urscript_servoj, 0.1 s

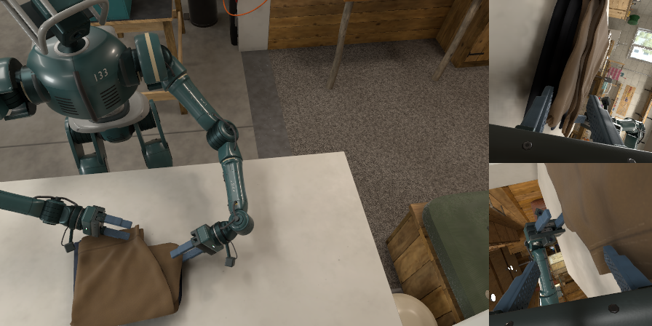R joints 93 34 -126 107 -69 -16 64, 483 23 91, 39 86 -32, -14 -29 -95, 83. L joints 54 31 -47 48 -57 77 -1, 591 157 58, 7 -93 -36, 2 -36 93, 44. Torso joints 349. Base. Camera 1024 226 1086, -55 17 -82, 29 96 0
servoj([1.6150, 0.6008, -2.1927, 1.8615, -1.2041, -0.2862, 1.1249]) # right
rq_move(62) # right
servoj([0.9358, 0.5337, -0.8219, 0.8418, -0.9990, 1.3397, -0.0197]) # left
rq_move(152) # left
set_torso([0.349])
set_base([0.000, 0.000, 0.0000])

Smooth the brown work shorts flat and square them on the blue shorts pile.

servoj([1.6073, 0.5962, -2.1909, 1.8550, -1.2091, -0.2846, 1.1291]) # right
rq_move(60) # right
servoj([0.9397, 0.5242, -0.8228, 0.8345, -0.9937, 1.3467, -0.0182]) # left
rq_move(173) # left
set_base([0.000, 0.000, 0.0004])
